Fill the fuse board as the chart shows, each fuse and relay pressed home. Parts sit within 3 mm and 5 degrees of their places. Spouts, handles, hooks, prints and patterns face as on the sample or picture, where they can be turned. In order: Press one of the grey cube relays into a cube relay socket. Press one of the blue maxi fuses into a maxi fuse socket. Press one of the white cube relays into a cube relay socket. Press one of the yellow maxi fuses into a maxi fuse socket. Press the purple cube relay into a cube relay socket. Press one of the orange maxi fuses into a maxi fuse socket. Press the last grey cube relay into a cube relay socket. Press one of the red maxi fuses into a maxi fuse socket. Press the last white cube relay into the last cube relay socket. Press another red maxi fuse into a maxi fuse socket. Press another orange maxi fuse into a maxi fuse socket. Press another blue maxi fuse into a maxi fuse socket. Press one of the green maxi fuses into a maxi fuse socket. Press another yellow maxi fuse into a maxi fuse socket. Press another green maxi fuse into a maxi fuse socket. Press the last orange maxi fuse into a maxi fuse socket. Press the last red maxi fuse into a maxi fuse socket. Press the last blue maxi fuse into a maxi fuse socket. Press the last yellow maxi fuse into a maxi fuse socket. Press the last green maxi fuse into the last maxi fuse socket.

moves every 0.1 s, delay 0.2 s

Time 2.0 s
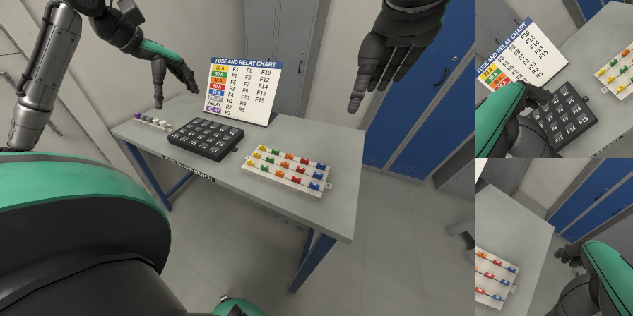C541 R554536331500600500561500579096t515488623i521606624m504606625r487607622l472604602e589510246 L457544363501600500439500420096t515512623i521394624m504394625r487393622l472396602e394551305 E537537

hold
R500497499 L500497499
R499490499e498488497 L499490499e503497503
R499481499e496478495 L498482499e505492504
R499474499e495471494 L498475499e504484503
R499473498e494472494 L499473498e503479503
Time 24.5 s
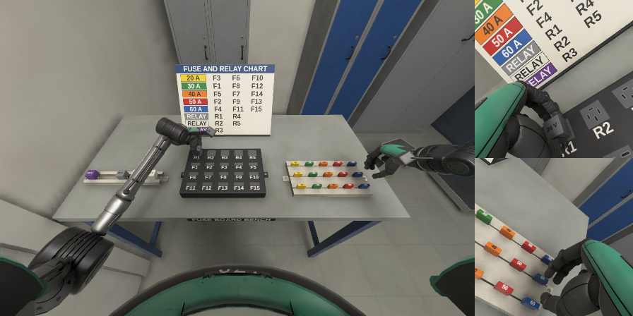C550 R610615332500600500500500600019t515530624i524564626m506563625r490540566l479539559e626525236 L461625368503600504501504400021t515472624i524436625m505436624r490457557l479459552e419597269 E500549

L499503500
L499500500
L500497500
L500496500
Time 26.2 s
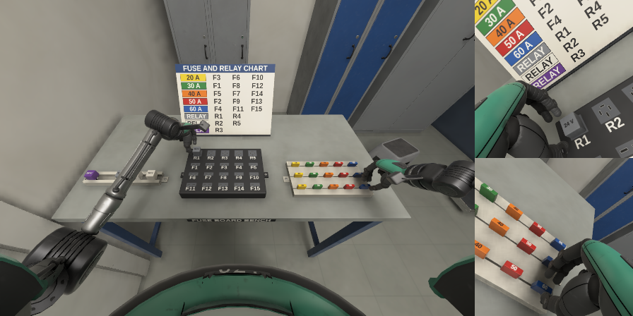C550 R613628327501600501500499600019t515530624i524564626m506563625r490540566l479539559e626529236 L456617364503600503501502400038t514481624i523428625m505427625r490458558l478459553e415596267 E500549

R500506500t500505500i500494500m500495500 L455499478499501501500r500500502l500500502
R500504500t500505500i500494500m500495500 L455500478
Rt500505500i500494500m500495500 L456501479
Rt500503500i500494500m500494500 L456502479r500500502l500500501
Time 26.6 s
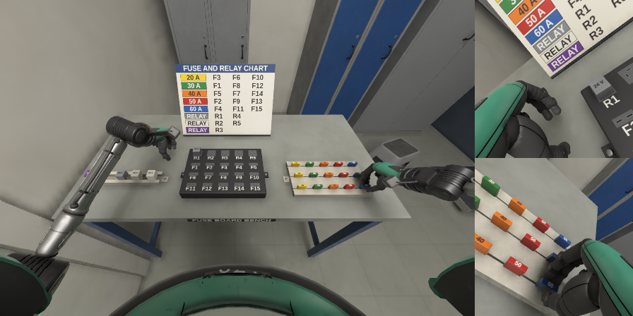C550 R613631327502600501500499600010t515534624i524559626m506559626r490540566l479539559e627532238 L437617355503600502501502400040t515481624i524426625m506426625r490459562l478460557e403594255 E500549

R500499500t500503499i499497499m500498499 L457504479500501501500
R500495499t501509497i498496498m500497498r500501498l500500498 L463509482
R500488499t501515495i498494497m500496497r500500497 L471513486r500501501l501501501
R500477500t501514495m500495497l501500497 L480513490
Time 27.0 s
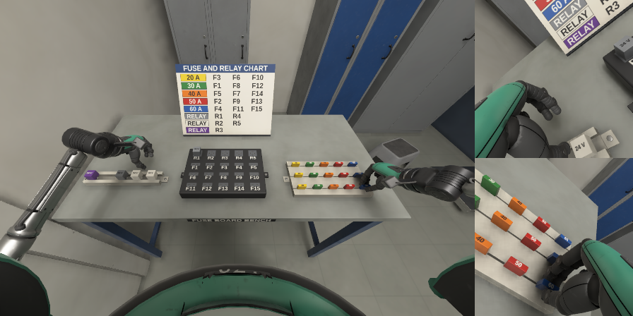C550 R613632327502600501500499600006t515535625i524555627m506556626r490540566l479539559e627532238 L418618346502600502500502400040t515481624i524426625m506426625r490459565l478460559e393589241 E500549

R497469500t501514495i499492497m500493497r500500497 L487510494499501501500
R484468500r500500497l501501498 L494505497
R467473501m499493497l500500498 L498501499500500500500
R454484501r499500497l500500498 L500500500
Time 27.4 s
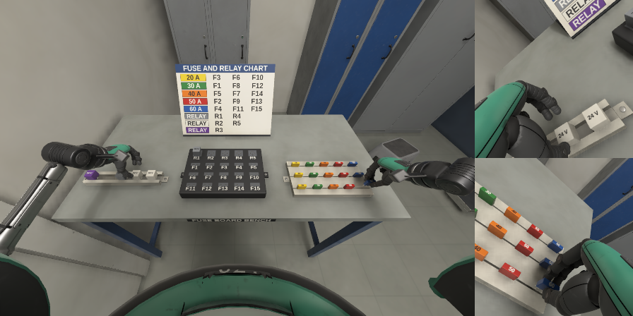C550 R612623327502600501500499600004t515537624i524556626m507556625r491540563l479539557e626526235 L408623342501600501499501400040t515481624i524426625m506426625r490460566l479461560e391587235 E500549

R448494501
R445499502r500501497l500501498
R445500501
R445500501
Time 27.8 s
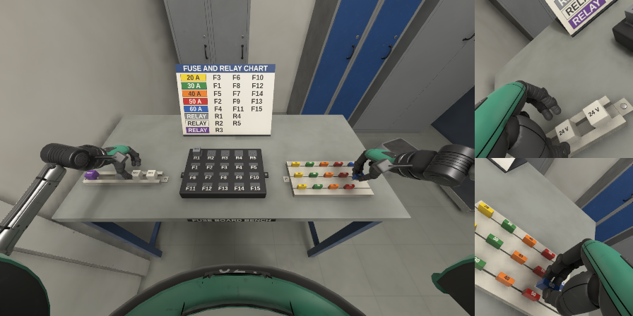C550 R595615328502600501500499600004t515537624i524555626m506556626r490540559l479540554e627527236 L408624342501600501499501400040t515481624i524426625m506426625r490460566l479461560e391587234 E500549

R445500501r499501499l500501498
R445500501
R445500501
R445500501t502514496r500501499
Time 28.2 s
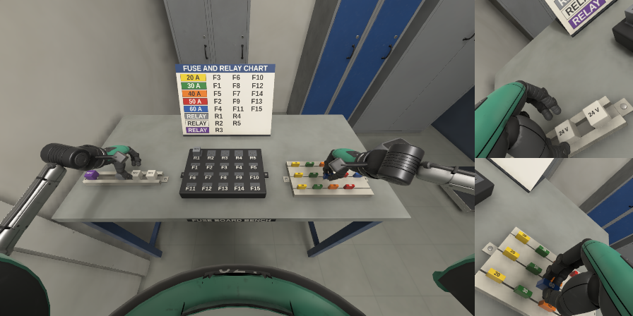C550 R571616328502600501501499600004t515537624i524555626m506556626r490541557l479541552e626542244 L408624342501600501499501400040t515481624i524426625m506426625r490460566l479461560e391587234 E500549

R445500501e474545535
R445499501e469541536
R445499501e464538535
R445500500499500500500e459534534
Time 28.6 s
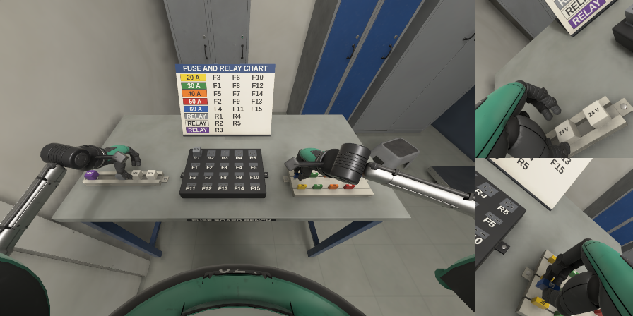C550 R547616329501600501501499600004t515537625i524555626m506556626r490542556l478542551e618562257 L408624342501600501499501400040t515481624i524426625m506426625r490460566l479461560e391587234 E500549

R447501500e457529531
R458508500500500500500e464522521
R471514500e475515511
R485515500
